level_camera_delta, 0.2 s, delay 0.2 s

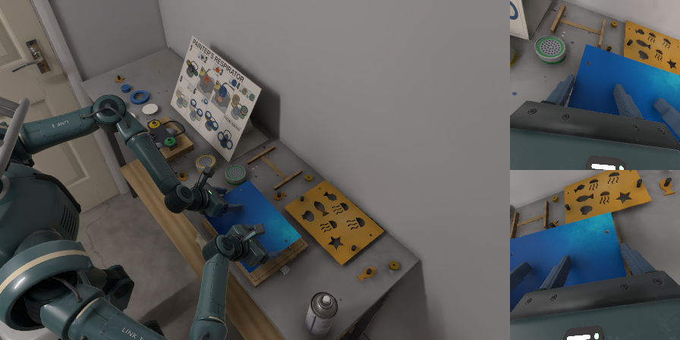R 29 959 541, 57 65 49, 61 6 -79, 90. L -78 956 686, 61 65 46, 63 -4 -77, 72. Base. Camera 1049, 0 77 64, 100 0 0

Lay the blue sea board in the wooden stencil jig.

R487530491500499500498 L493532483498501499498
